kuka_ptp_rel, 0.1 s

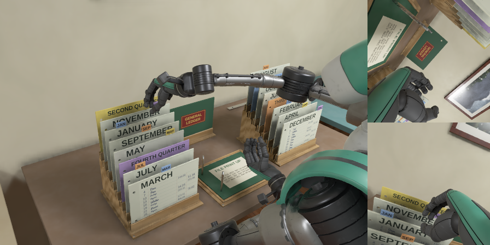R joints 99 6 -80 81 33 -84 95, 624 103 322, 42 21 -88, 88 -31 35, 12, tips 15 33 125, 23 60 125, 6 60 125, -10 41 66, -21 39 60. L joints 49 8 -101 96 -70 -80 -90, 401 -150 187, 48 -31 82, -83 13 54, 34, tips 15 -22 124, 21 -71 125, 4 -71 125, -12 -71 122, -27 -74 109. Torso joints 258. Base. Camera -27 659 738, 60 -64 -48, -72 -69 2

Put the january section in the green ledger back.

R: PTP_REL {A1 -0.79, A2 -0.11, A3 -0.44, A4 -0.50, A5 -0.71, A6 0.78, A7 0.27}
R: GRIP(11.3)
L: GRIP(34.4)
